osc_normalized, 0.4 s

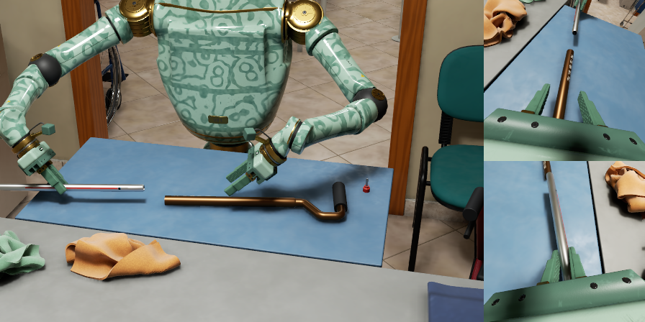R 578 -314 846, 10 65 -76, 97 12 23, 18. L 529 110 867, 9 -75 -65, -99 -13 1, 55. Base. Camera 2078 419 1780, -87 -16 -47, -17 98 -1

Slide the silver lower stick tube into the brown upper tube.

[0.002, 0.004, 0.003, 0.000, 0.000, 0.000, 1.00, -0.001, -0.071, -0.098, 0.000, 0.001, -0.014, 0.01, 0.000, 0.000, 0.000]
